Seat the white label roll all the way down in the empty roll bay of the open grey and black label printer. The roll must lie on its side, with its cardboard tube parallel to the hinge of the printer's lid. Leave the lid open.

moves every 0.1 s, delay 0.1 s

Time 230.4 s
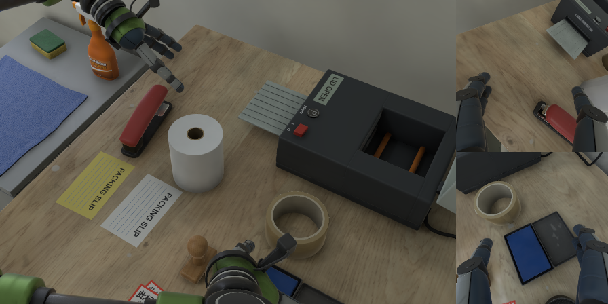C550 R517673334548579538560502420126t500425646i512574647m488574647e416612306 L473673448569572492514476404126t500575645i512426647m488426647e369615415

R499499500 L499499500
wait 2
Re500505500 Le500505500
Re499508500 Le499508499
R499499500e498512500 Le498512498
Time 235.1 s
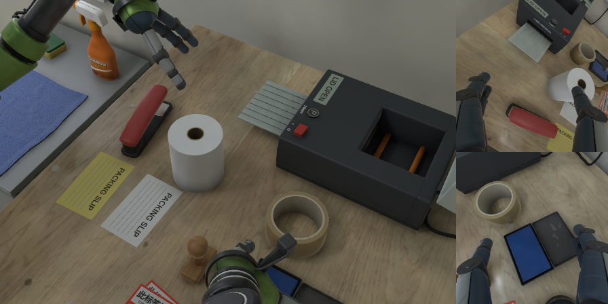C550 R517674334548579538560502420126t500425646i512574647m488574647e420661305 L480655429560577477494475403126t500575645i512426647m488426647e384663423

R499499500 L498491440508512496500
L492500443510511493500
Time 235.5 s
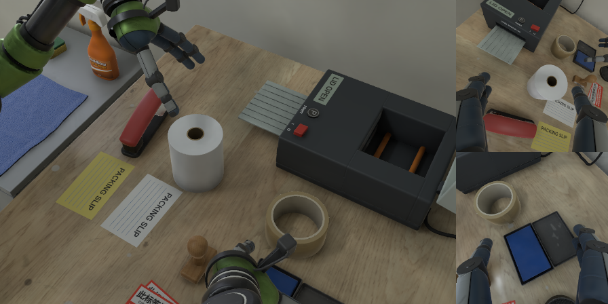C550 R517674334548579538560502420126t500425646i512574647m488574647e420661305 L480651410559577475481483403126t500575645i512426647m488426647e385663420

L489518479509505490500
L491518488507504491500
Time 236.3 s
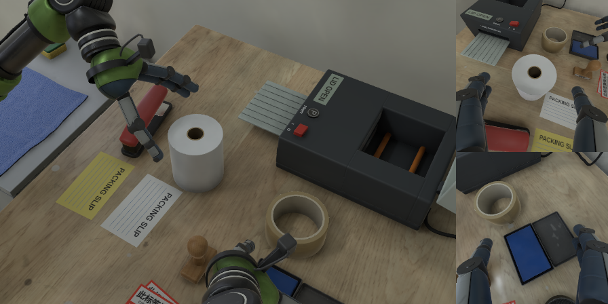C550 R517673334548579538560502420126t500425646i512574647m488574647e420661305 L476660400568571480471500404126t500575645i512426647m488426647e370665415

hold
hold
hold
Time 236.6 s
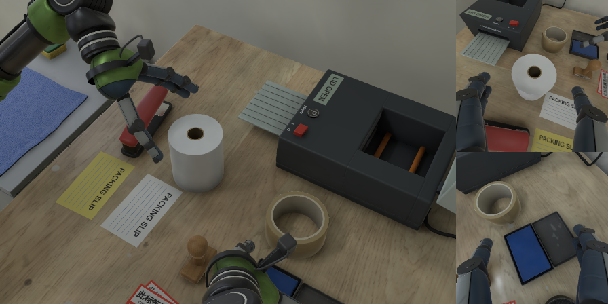C550 R517673334548579538560502420126t500425646i512574647m488574647e420661305 L476660400568571480471500404126t500575645i512426647m488426647e370665415

hold
L498499500
hold
hold
L499499500
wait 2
L504512498t500492500i500509500m500509500
L509525496t500488500i500512500m500512500
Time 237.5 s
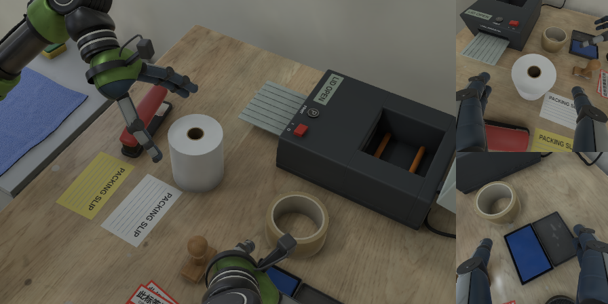C550 R517674334548579538560502420126t500425646i512574647m488574647e420661305 L476660400568571480471500404126t500575645i512426647m488426647e370665415

L516536493500499500500t500489500i500511500m500511500
L519539493t500489500i500511500m500511500
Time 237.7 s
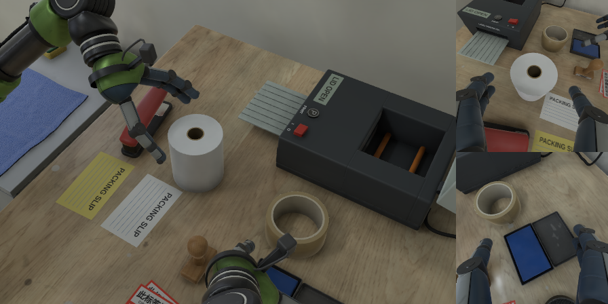C550 R517673334548579538560502420126t500425646i512574647m488574647e420661305 L477663399568571480471500404116t500568646i512434647m488434647e370665415

L518532494t500489500i500511500m500511500
L513522495t500489500i500511500m500511500
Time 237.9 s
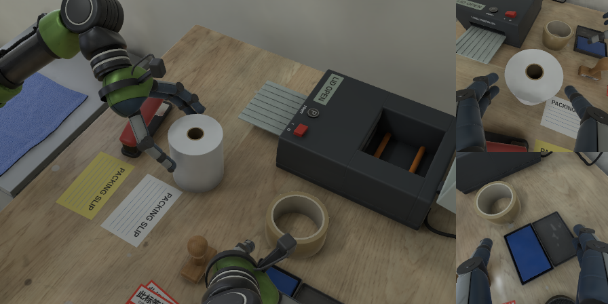C550 R517673334548579538560502420126t500425646i512574647m488574647e420661305 L480669398568571480472500404104t500561646i512440647m488440647e369665415

L507511497t500489500i500511500m500511500
Lt500494500i500510500m500510500
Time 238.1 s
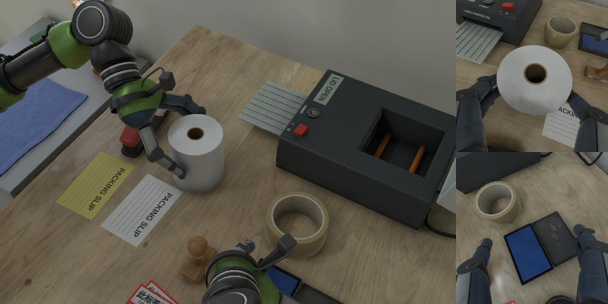C550 R517674334548579538560502420126t500425646i512574647m488574647e420661305 L483674397568571480472500404089t500554646i512448647m488448647e370665415

Lt500489500i500508500m500507500
L500501500t500476498i500517499m500516499
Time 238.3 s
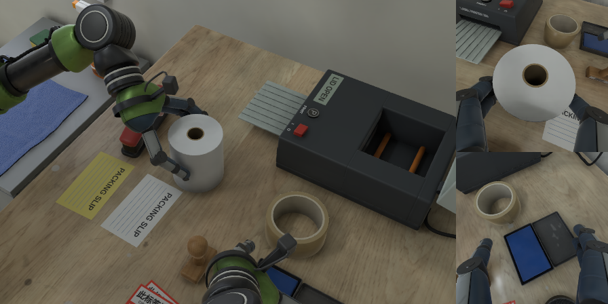C550 R517673334548579538560502420126t500425646i512574647m488574647e420661305 L484674397568571480472500404085t500552646i512450647m488451647e370665415

Lt500465495i500526498m500525498
hold
Lt500464494i500530497m500529497
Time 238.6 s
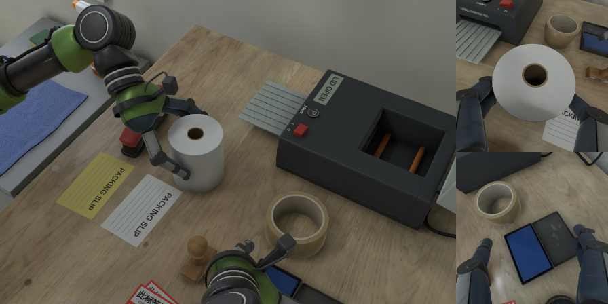C550 R517673334548579538560502420126t500425646i512574647m488574647e420661305 L484675397568570480472500404082t500550645i512450647m488451647e370665415

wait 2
L500494500
L501486500
L503472500
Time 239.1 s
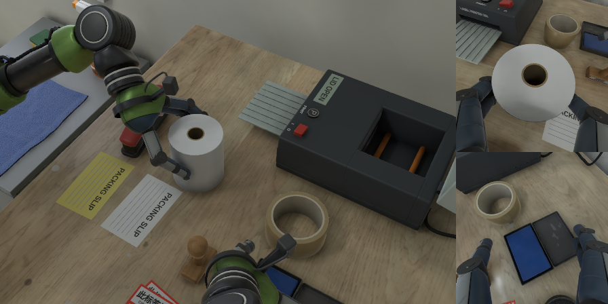C550 R517673334548579538560502420126t500425646i512574647m488574647e420661305 L484675397568571480472500404082t500550645i512450647m488451647e370665415

L506458499
L512446498
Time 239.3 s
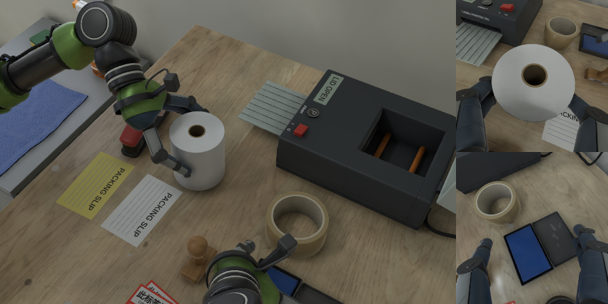C550 R517674334548579538560502420126t500425646i512574647m488574647e421661305 L485672397568571480472500404082t500550645i512450647m488451647e372665415

L521440497
L533442497502500500500
